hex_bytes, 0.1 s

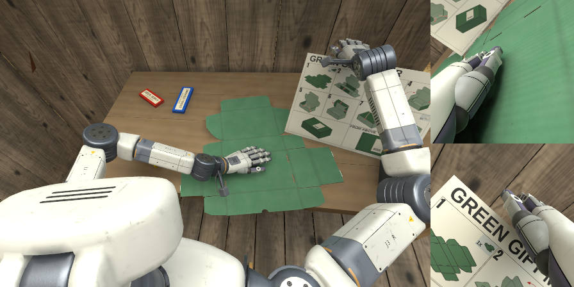R 374 502 652, 8 93 35, 21 -36 91, 30, tips 56 104 75, 27 143 97, 4 153 102, -17 144 97, -40 123 85. L 51 777 436, 29 94 15, -86 33 -39, 30, tips 55 -104 74, 27 -143 98, 4 -153 102, -18 -144 98, -40 -123 85. Base. Camera 1533, -8 80 60, 100 10 0

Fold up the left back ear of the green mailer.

8D58357ED800837852B08800800800800800800800800800800800800800800800800800800800800800D9D80080080080080E810800800800800800800800800800800800800
